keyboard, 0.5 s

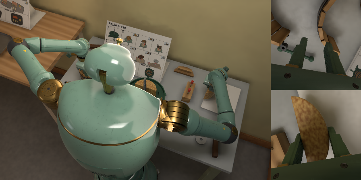R 426 1152 762, 18 94 30, 86 0 -50, 45. L -298 1098 849, -1 100 0, 41 1 91, 33. Base. Camera 2015, -2 84 55, 100 2 0

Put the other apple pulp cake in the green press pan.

R> a99 r42 s51 e19 x3
